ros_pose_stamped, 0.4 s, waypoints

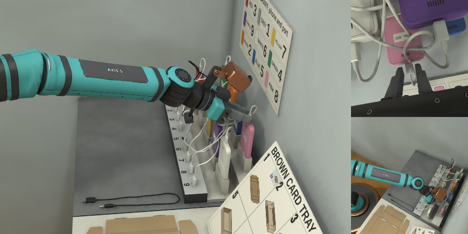R 862 -241 215, 73 -51 -45, 57 82 0, 24. Base. Camera -73 -940 976, 57 60 -56, 74 -67 3
pose: {position: {x: 0.8618, y: -0.2408, z: 0.2151}, orientation: {x: 0.255, y: 0.812, z: -0.156, w: 0.501}}
gripper: {position: 0.0238}
base: {forward: 0.0000, left: 0.0000, turn_left: 0.000}

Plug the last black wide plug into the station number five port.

pose: {position: {x: 0.8258, y: -0.2178, z: 0.2445}, orientation: {x: 0.261, y: 0.837, z: -0.144, w: 0.459}}
